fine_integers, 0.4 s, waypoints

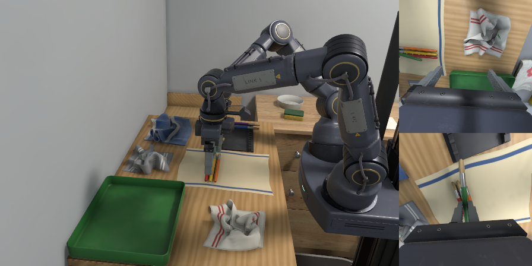R 487 -39 63, 0 0 -100, -97 23 0, 12. L 486 224 174, 0 0 -100, 0 100 0, 110. Base. Camera 418 1105 706, 10 -88 -46, -99 -13 2
48654,-3894,6345,19448,-24643,-63,1175,48556,22407,17370,3,-31401,3,11000,0,0,0

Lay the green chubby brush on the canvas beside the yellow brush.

49800,-250,5412,22008,-22383,21,886,48560,22425,17364,2,-31413,3,11000,0,8,1
